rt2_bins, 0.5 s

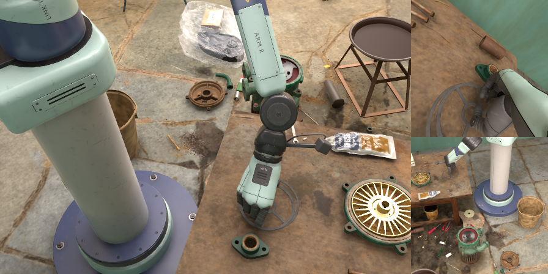R 251 -347 411, 0 0 -100, -84 -54 0, 6, tips 17 32 106, 18 62 108, 6 43 74, -10 40 66, -21 39 60. Camera -54 -648 1187, 32 55 -77, 82 -57 -6

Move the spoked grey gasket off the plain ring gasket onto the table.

0 128 127 120 128 128 128 236 128 128 128 128 128 128 128 128 128 128 128 128 128 128 128
